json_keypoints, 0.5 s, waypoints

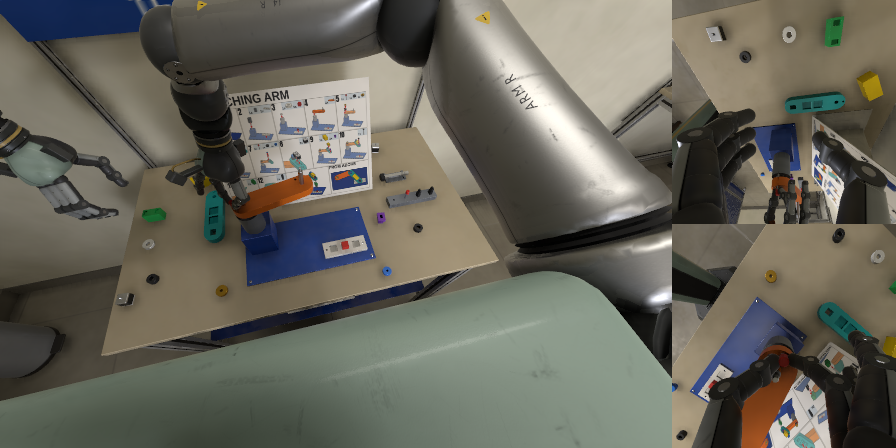R 483 149 1047, -12 17 -98, 73 68 3, 6, tips 0 -13 144, 23 78 145, 0 11 146, -23 78 145. L 533 397 1072, -5 -27 -96, 98 -22 1, 65, tips 0 42 145, 23 -41 146, 0 -40 147, -23 -40 147. Base. Camera 121 -12 1486, 49 -11 -86, -22 -98 0
{"right": {"points": [496.9, 128.8, 1164.6, 473.2, 140.1, 1046.8, 492.1, 157.5, 1047.5], "thumb": [0.0, -12.8, 144.1], "index": [23.0, 78.1, 144.6], "middle": [0.0, 10.7, 145.8], "ring": [-23.0, 77.5, 145.3]}, "left": {"points": [539.6, 429.2, 1187.7, 574.8, 388.1, 1072.5, 491.8, 406.4, 1072.0], "thumb": [0.0, 42.3, 145.0], "index": [23.0, -40.5, 146.2], "middle": [0.0, -40.4, 146.6], "ring": [-23.0, -40.4, 146.8]}, "base": [0.0, 0.0, 0.000]}

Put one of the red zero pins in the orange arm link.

{"right": {"points": [497.0, 129.0, 1164.5, 471.8, 139.0, 1046.6, 493.8, 159.3, 1047.4], "thumb": [0.0, -15.4, 144.0], "index": [23.0, 77.8, 144.8], "middle": [0.0, 12.3, 146.1], "ring": [-23.0, 77.4, 145.3]}, "left": {"points": [539.8, 429.4, 1187.5, 575.1, 388.2, 1072.3, 491.8, 406.6, 1071.8], "thumb": [0.0, 42.2, 144.9], "index": [23.0, -41.5, 146.2], "ring": [-23.0, -41.3, 146.7]}, "base": [0.1, 0.0, 0.001]}
